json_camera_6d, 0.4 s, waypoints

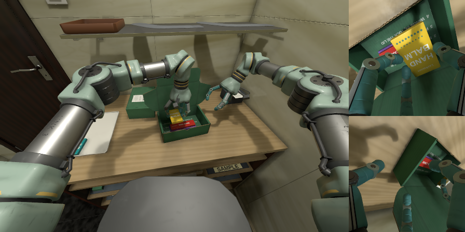R 220 -63 633, -49 73 48, -82 -20 -53, 86, tips 0 -51 146, 44 26 146, -44 25 146. L 26 -14 590, -1 73 68, -96 18 -20, 43, tips 0 57 146, 13 -9 145, -13 -9 145. Base. Head 0 43. Camera 518, 0 -73 -69
{"right": {"position": [0.220, -0.063, 0.633], "rotation": [0.294, 0.653, -0.698, -0.821, -0.202, -0.534], "gripper": 0.086, "thumb": [0.000, -0.051, 0.146], "index": [0.044, 0.026, 0.146], "middle": [-0.044, 0.025, 0.146]}, "left": {"position": [0.026, -0.014, 0.590], "rotation": [0.268, 0.656, -0.706, -0.964, 0.178, -0.200], "gripper": 0.043, "thumb": [0.000, 0.057, 0.146], "index": [0.013, -0.009, 0.145], "middle": [-0.013, -0.009, 0.145]}, "base": [0.000, 0.000, 0.000], "head": [0.001, 0.751]}

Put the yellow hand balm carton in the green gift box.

{"right": {"position": [0.220, -0.063, 0.633], "rotation": [0.294, 0.653, -0.698, -0.820, -0.203, -0.535], "gripper": 0.086, "thumb": [0.000, -0.051, 0.146], "index": [0.044, 0.026, 0.146], "middle": [-0.044, 0.025, 0.146]}, "left": {"position": [0.105, -0.019, 0.629], "rotation": [0.260, 0.662, -0.703, -0.966, 0.180, -0.188], "gripper": 0.028, "thumb": [0.000, 0.048, 0.146], "index": [0.013, -0.004, 0.144], "middle": [-0.013, -0.003, 0.144]}, "base": [0.000, 0.000, 0.000], "head": [0.001, 0.751]}
